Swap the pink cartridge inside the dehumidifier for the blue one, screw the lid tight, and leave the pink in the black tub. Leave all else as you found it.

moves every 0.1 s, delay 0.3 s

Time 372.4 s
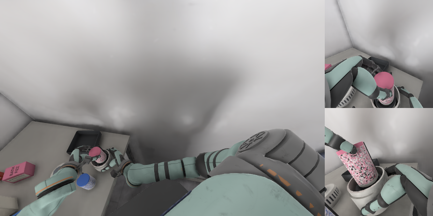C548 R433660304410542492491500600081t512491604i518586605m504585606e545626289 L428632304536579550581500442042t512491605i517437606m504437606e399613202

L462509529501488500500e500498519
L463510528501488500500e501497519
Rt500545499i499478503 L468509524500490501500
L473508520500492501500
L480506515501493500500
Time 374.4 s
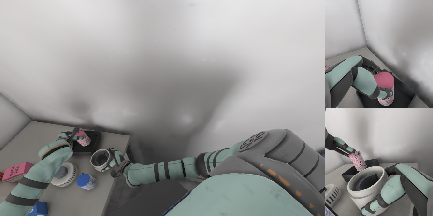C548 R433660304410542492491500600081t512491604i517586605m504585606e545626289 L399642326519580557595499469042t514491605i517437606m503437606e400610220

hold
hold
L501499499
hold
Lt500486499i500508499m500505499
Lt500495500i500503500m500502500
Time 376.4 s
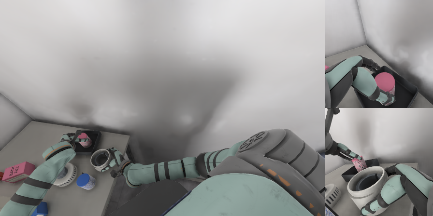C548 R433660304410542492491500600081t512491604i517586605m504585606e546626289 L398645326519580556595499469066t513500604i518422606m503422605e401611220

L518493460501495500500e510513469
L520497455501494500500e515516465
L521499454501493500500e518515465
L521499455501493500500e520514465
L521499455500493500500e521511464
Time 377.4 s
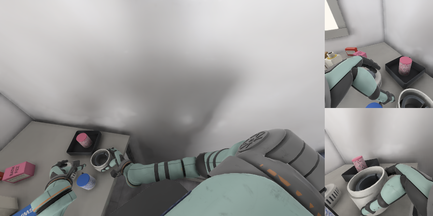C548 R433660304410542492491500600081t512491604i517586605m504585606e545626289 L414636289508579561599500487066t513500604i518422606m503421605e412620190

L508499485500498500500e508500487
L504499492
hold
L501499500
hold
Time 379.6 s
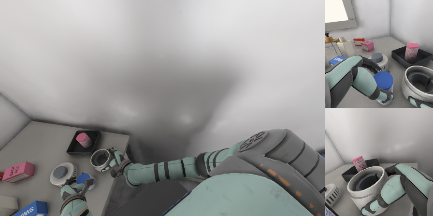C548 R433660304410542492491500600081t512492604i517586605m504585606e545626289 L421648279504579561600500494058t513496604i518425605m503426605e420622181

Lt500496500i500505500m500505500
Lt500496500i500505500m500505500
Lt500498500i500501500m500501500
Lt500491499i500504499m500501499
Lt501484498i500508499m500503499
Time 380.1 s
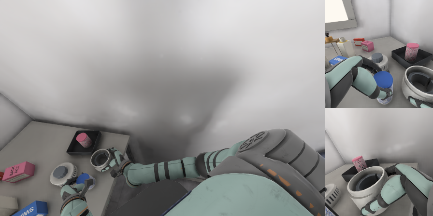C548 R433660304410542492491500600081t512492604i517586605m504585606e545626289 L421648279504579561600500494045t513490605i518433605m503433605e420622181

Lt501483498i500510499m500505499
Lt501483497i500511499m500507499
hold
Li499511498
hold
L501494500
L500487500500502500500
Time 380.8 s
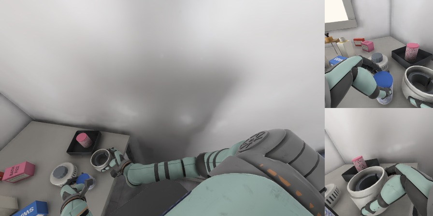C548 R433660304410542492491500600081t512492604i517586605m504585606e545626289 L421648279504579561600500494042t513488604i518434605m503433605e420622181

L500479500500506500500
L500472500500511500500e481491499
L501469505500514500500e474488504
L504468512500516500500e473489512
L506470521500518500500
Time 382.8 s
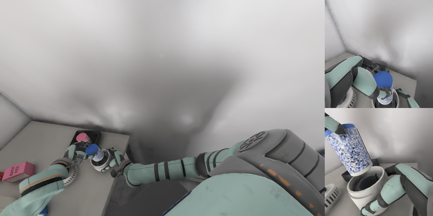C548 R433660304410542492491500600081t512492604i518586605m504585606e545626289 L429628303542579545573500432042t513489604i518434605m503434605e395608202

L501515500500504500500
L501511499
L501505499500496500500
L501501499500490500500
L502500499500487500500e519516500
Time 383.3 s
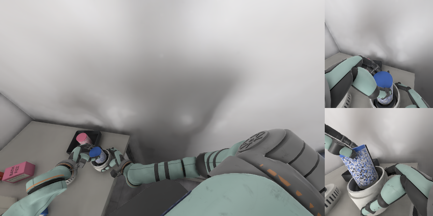C548 R433660304410542492491500600081t512492604i518586605m504585606e546626289 L429637304545580540566500425042t513489604i518434605m503434605e393607201

L502500499500486500500
L501501499500494501500
L501502500500503501500
L500501500500505500500
hold
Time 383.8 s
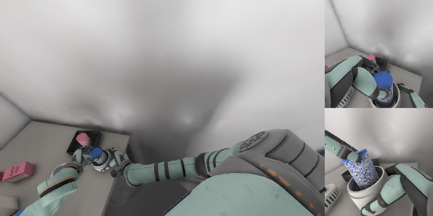C548 R433660304410542492491500600081t512492604i518586605m504585607e545626289 L429638304537580547579500438042t512489604i518434605m503434605e401614201

hold
hold
L501504499
Rt500545499i499478503 L501511499500501500500
L501513500500502501500e498499499
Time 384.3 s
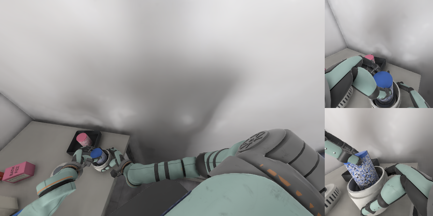C548 R433660304410542492491500600081t512492604i518586605m504585607e545626289 L429639304539580545575500434042t512489604i518434605m503434605e400613201

L501512499500502501500
L500509499
L501506500500501500500
hold
hold
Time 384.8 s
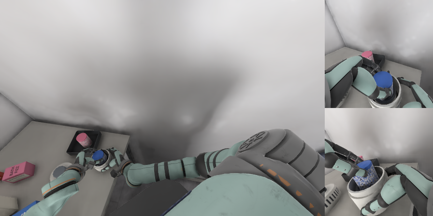C548 R433660304410542492491500600081t512492604i517586605m504585607e545626289 L429645304540580544574500433042t513489604i518434605m503434605e400613200

hold
Lt500491499i500505499m501503499
Lt499500500i500501500m500501500
Lt500501500i500499500m500499500
Lt500501500i500498500m500498500
Lt500502500i500498500m500497500
Lt500502500i500497500m500497500
Lt500508500i500492500m500492500
Lt500509500i500490500m500491500
L501499499t500507500
hold
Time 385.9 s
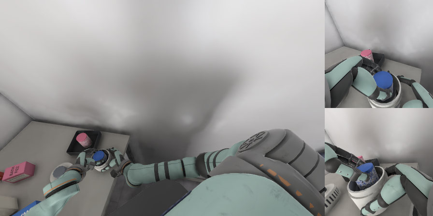C548 R433660304410542492491500600081t512492604i517586605m504585607e545626289 L429647304540580544573500432048t513492604i518431605m503431605e400613200

hold
hold
L500493499
L499482498
L492477496499500501500
L480477492496500504500e480482499
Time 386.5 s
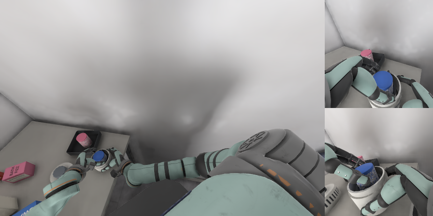C548 R433660304410542492491500600081t512492604i517586605m504585607e545626289 L429647304540580544573500432066t513500604i518422605m503422605e400613200

L468484487492500508500e474475497
L459495484489500510500
L454502483488500511500
L454504482487500511500
L458503484488500511500
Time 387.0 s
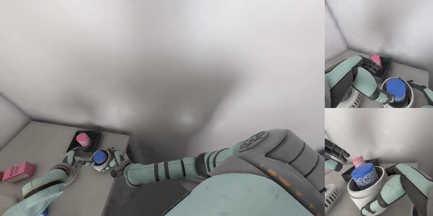C548 R433660304410542492491500600081t512492604i517586605m504585607e545626289 L420638300535585539573501432066t513500604i518422605m503422605e392606199

L464502487490500509500
L472501490493500507500e490484498
L480501492495500506500
L488500495496500504500
L496499498
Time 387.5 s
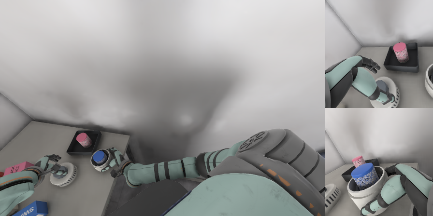C548 R433660304410542492491500600081t512492604i517586605m504585607e546626289 L396640290518597518573500432066t513500604i518422605m503422605e383594195

hold
hold
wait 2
L502503500498500502500
L503507501495500505500
L504509502493500506500
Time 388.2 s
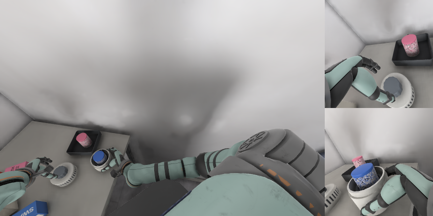C548 R433660304410542492491500600081t512492604i517586605m504585607e546626289 L389641288512598513573500432066t513500604i518422605m503422605e381590195

L505510503493500507500
L504513502494500506500
L503516501496500504500
L502514500
L502511499
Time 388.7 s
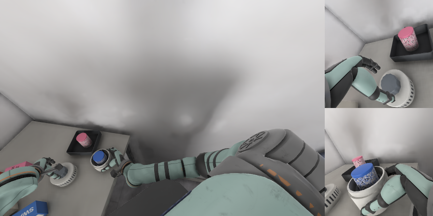C548 R433660304410542492491500600081t512492604i517586605m504585607e546626289 L390645288504600504573500432066t513500604i518422605m503422605e383594200

L501505499
L501500500
hold
hold
Lt500496500i500504500m500503500
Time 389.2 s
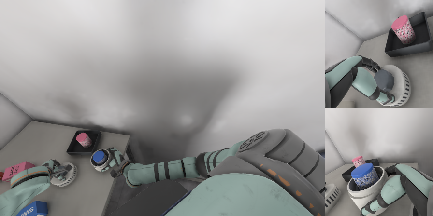C548 R433660304410542492491500600081t512492604i517586605m504585607e546626289 L391653288500600500573500432066t513500604i518422605m503422605e385597202

Lt500494500i500506500m500505500
Lt500494500i500506500
Lt500494500i500506500m500505500
Lt500495500i500506500m500505500
Lt500495500i500506500m500505500
Lt500495500i500505500m500505500
Lt500495500i500505500m500505500
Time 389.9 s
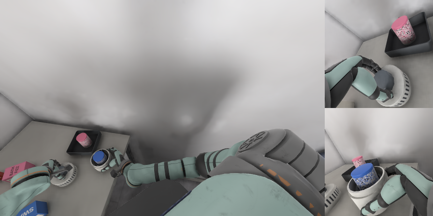C548 R433660304410542492491500600081t512492604i517586605m504585607e546626289 L391653289500600500573500432053t513493604i518429605m503428605e385597202

Lt500501500i500500501m500505500
Lt500501500i500499500m500505500
Lt500499500i500501500m501500500
Lt500490499i500506499m500501499
Lt501481498i500511499m500503499
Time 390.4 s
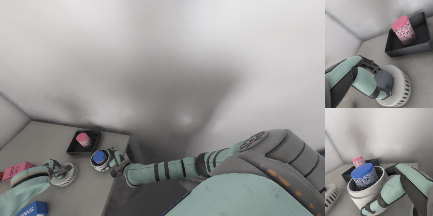C548 R433660304410542492491500600081t512492604i517586605m504585607e546626289 L391653289500600500573500432044t513490604i518433606m503435605e385597202

Lt501478496i499513497m500506498
Li499513498m500507499
Lt501479496i499515497m500509498
hold
hold
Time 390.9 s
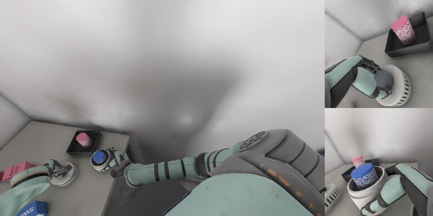C548 R433660304410542492491500600081t512492604i517586605m504585607e546626289 L391653289500600500573500432040t513488604i518435605m503435605e385597202

Lm501508498
L501496499
L501486500
L501473500
L501462500500499500500e491485503
L503456501500497500500e490484507
L515459505499497500500
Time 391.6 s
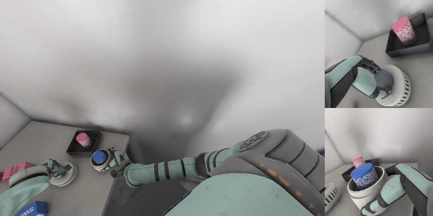C548 R433660304410542492491500600081t512492604i517586605m504585607e546626289 L391650289500600500573500432040t513488604i518435605m503435605e384597202

L529465510499497500500
L540477515500496500500
L546489517500496500500
L548497518500497500500
L547500517500498501500
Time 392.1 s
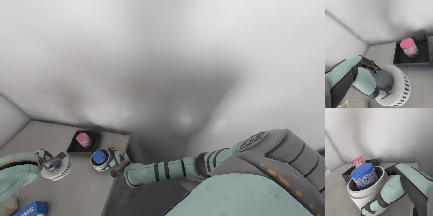C548 R433660304410542492491500600081t512492604i517586605m504585607e546626289 L397630291500600500576500435040t513488604i518435605m503435605e382592209

L541500514500498501500e527514532
L534500512500498500500e524510526
L526499509e520508519
L519499506500499500500e515506513
L511499503
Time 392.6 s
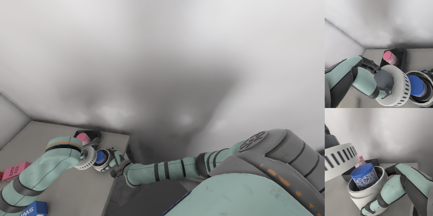C548 R433660304410542492491500600081t512492604i517586605m504585607e545626289 L421628300500600500580500440040t513488604i518435605m503435605e395602228

L504499500
hold
hold
hold
hold
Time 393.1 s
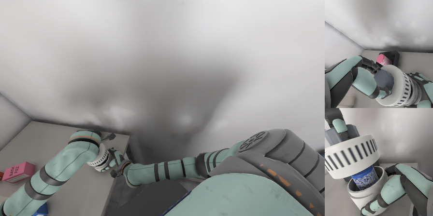C548 R433660304410542492491500600081t512492604i517586605m504585607e545626288 L429629304500600500581500441040t513488604i518435605m503435605e402605235

L500509500500499500500
L500518501500498500500
L500518501500497500500
L501515500500496500500
L501510500500496500500
L501505500
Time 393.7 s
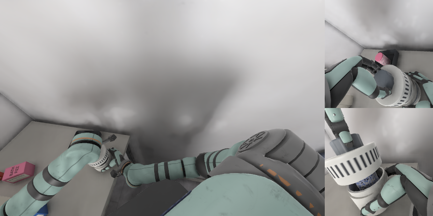C548 R433660304410542492491500600081t512492604i517586605m504585607e545626289 L429633304500600500582500442040t513488604i518435605m503435605e402605234

L501502499501499500500
hold
Rt499545499i501478503
hold
L500500499500503500500
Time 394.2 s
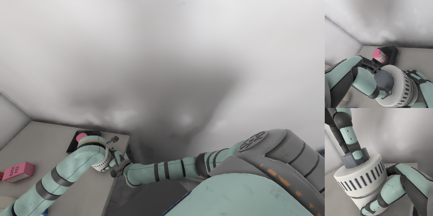C548 R432660304410542492491500600081t512492604i517586605m504585607e545626289 L429638304500600500585500447040t513488605i518436605m503436605e403607234

L500500499500522500500
L501500499499542500500
L501500499499551500500
L501500499500552499500e462460481
L501500498500553499500
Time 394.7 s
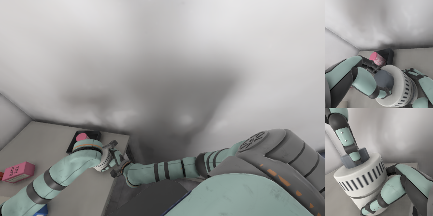C548 R432660304410542492491500600081t512492604i518586605m504585607e545626289 L429638304500600500571500429040t513488605i518436605m503436605e398603233

L501500498500554499500
L501501497500553499500
L501501497500552499500
L500500498500550499500
L499500499500548500500
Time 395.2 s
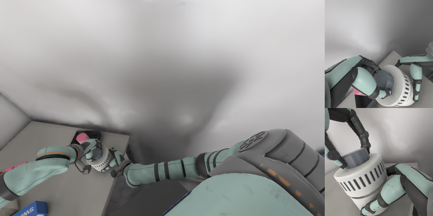C548 R433660304410542492491500600081t512492604i518586605m504585607e545626289 L430639304500600499479499402040t513488605i518436605m503436605e380582225

L499500499500549500500
L500500498500551499500
L500500498500553499500
L500500499500553500500
L500500499500553500500
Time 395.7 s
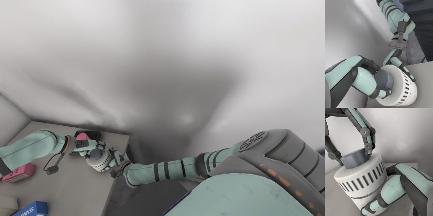C548 R432660304410542492491500600081t512492604i518586605m504585607e545626289 L429639303499600500409499459040t513488605i518435605m503436605e379570233

L500500499499553500500
L500500499500553501500
L500500499500553501500
L500500499500553501500
L500500499500553501500
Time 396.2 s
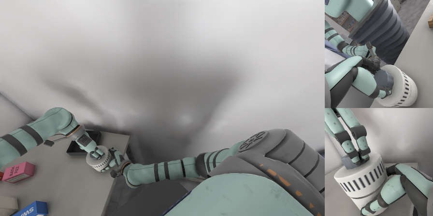C548 R433660304410542492491500600081t512492604i518586605m504585607e545626288 L429639303501600500416501554040t513488605i518436605m503436605e391574250

L500500499500553501500
L499500499500551501500
L499500499500535500500m501507499
L500500499500514500500
Rt500545499i499478503
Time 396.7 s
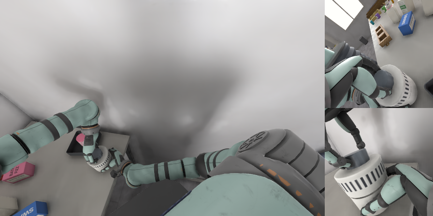C548 R433660304410542492492500600081t512492604i518586605m504585607e545626288 L429639303500600501499499600040t513488605i518436605m503436605e405572263

hold
Lt501481497i500512498m500506499
Lt500492499i500505499m500502499
Lt500501500i500499500m500499500
Lt500501500
Lt500501500i500498500m500498500
Lt500501500i500497500m500497500
Lt500503500i500495500m500495500
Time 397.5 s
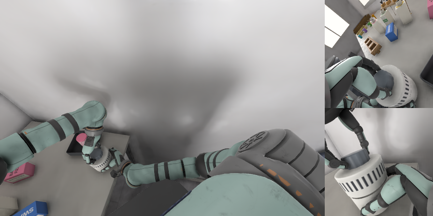C548 R433660304410542492491500600081t512492604i518586605m504585607e545626288 L429639303500600500520500598043t513490605i518435605m503435605e407573264

Lt501509500i500491500m500491500
Lt500507500
Lt500504500
L500499499500499500500
L500499499500483500500
L501499499500462500500
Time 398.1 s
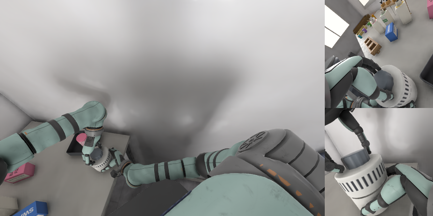C548 R433660304410542492491500600081t512492604i518586605m504585607e545626288 L429639303500600500520500598059t513497605i518426605m503427605e407573264

L501498499500451500500
L501498498499448500500e480499486
L501498498500448500500
L501499499500448500500
L501498499500448499500
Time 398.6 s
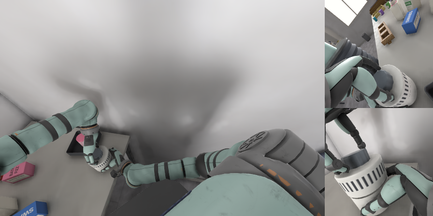C548 R433660304410542492491500600081t512492604i518586605m504585607e545626288 L429639303500600500473500596061t513498605i518425605m503425605e403573262

L501498499500448499500
L501499499501448500500e473500463
L501499499501448500500
L501498500501448499500
L501499500501448500500
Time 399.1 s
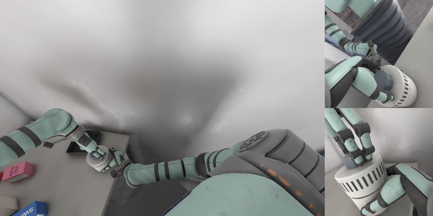C548 R433660304410542492491500600081t512492604i518586605m504585607e546626288 L430639303500600499405500530061t513498605i518425605m503425605e389574247

L501499500500450500500
L503498499501454499500e492493485
L503498498501455499500e497516481
L502498499500453499500
Rt501545499 L501498501501450500500
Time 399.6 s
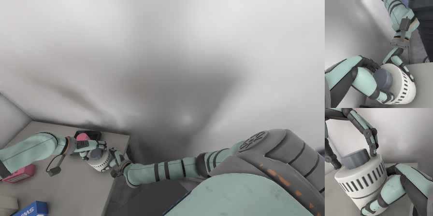C548 R433660304410542492491500600081t512492604i518586605m504585607e546626289 L429639304499600499422498437061t513498605i518425605m503425605e378569232

L500498502501448501500
L500498502501447501500
L500498501500447501500
L500499500500448501500
L500499499500448501500
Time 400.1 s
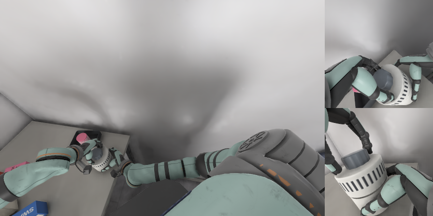C548 R433660304410542492491500600081t512492604i518586605m504585607e546626289 L430639304501600499502499400061t513498605i518425605m503425605e381583226

L500499499499458502500
L501499499499479502500e523516509
hold
hold
hold
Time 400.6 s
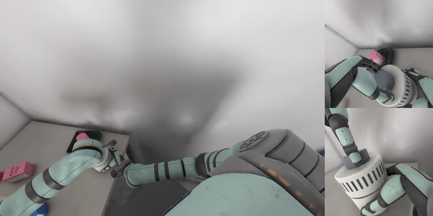C548 R433660304410542492491500600081t512492604i518586605m504585607e545626288 L429639304501600500582499443061t513498605i518425605m503425605e399603234

hold
Lt500498500i500503500m500502500
Lt500495500i500506500m500505500
Li500506500
Lt500496500i500506500m500505500
Lt500496500i500506500m500505500
